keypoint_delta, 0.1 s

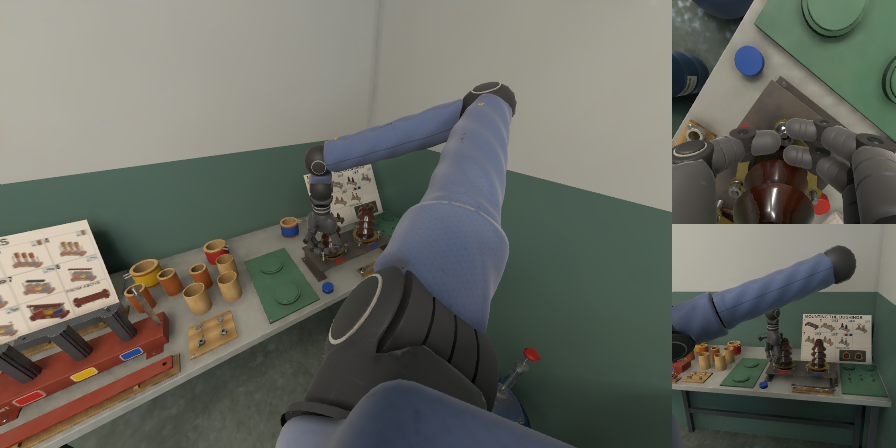R -50 551 672, -1 100 0, -91 0 41, 3, tips 0 -15 158, 15 11 160, -15 10 160. Base. Head -68 32. Camera 641, 0 53 85, 100 0 0

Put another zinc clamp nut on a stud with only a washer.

R500498499495499503503499499t500503498i500497499m500498498 B500500500 E501500
